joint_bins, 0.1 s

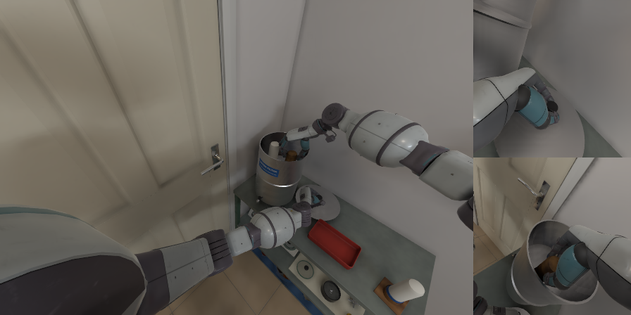R joints 84 22 -85 67 107 -59 -51, 771 48 317, 1 0 -100, 5 100 0, 41, tips 22 27 153, 30 88 155, 6 88 154. L joints 36 1 -48 56 -38 -29 139, 809 -150 42, 52 -67 -54, -79 -61 0, 11, tips 21 -36 153, 23 -80 154, 9 -56 78. Torso joints 569. Base. Camera 103 34 856, 68 30 -67, 41 -91 0

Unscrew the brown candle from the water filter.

128 117 132 108 134 103 90 56 128 128 128 128 128 128 128 128 128 128 128 128 128 128 128 128 0 128 128 128 128 128 128 128 128 128 128 128 128 128
